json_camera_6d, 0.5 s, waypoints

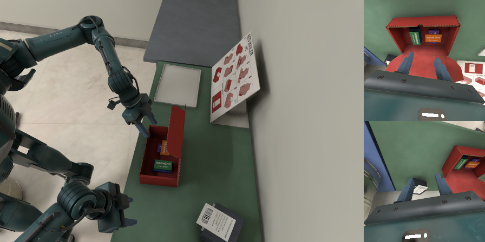R -149 260 645, 34 45 83, -30 -78 55, 53. L -119 25 829, 34 70 63, 35 -72 60, 53. Base. Camera 867, 8 -60 -79
{"right": {"position": [-0.149, 0.260, 0.645], "rotation": [-0.892, 0.433, 0.132, -0.299, -0.782, 0.547], "gripper": 0.053}, "left": {"position": [-0.119, 0.025, 0.829], "rotation": [-0.870, -0.017, 0.492, 0.353, -0.718, 0.600], "gripper": 0.053}, "base": [0.000, 0.000, 0.000]}

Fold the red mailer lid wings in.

{"right": {"position": [-0.052, 0.179, 0.662], "rotation": [-0.649, 0.758, 0.059, -0.679, -0.613, 0.405], "gripper": 0.053}, "left": {"position": [-0.056, -0.075, 0.890], "rotation": [-0.667, -0.172, 0.725, 0.676, -0.550, 0.491], "gripper": 0.053}, "base": [0.000, 0.000, 0.000]}
